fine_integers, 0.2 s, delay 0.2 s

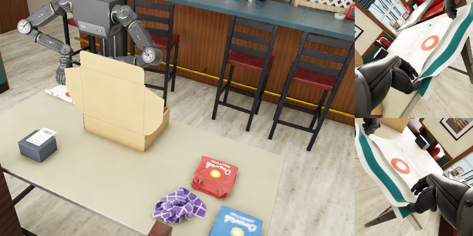R 300 -99 20, 10 3 -99, 94 33 11, 31, tips 12 17 105, 18 60 106, 3 61 105, -11 61 102, -24 62 92. L 299 134 21, 10 -3 -99, -93 35 -11, 13, tips 13 -26 104, 17 -52 105, 3 -52 105, -11 -48 103, -23 -50 92. Base. Camera 1652 1150 1031, -77 -27 -58, -39 92 9
30011,-9939,1968,17822,25039,1340,3074,1223,1732,10503,1760,6045,10561,312,6086,10515,-1064,6103,10189,-2358,6249,9159,29905,13416,2067,-17514,25292,-1307,1327,1286,-2618,10364,1748,-5217,10503,333,-5193,10475,-1078,-4799,10254,-2311,-4958,9181,0,0,0

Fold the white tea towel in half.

28805,-9978,2160,17971,25772,-71,3945,1222,1329,10504,1760,6537,10561,312,6578,10515,-1063,6591,10188,-2358,6740,9159,28826,13361,2263,-17629,25984,152,3865,1286,-1407,10465,1747,-6491,10594,331,-6595,10499,-979,-6255,10249,-2324,-6554,9181,-6,-7,0
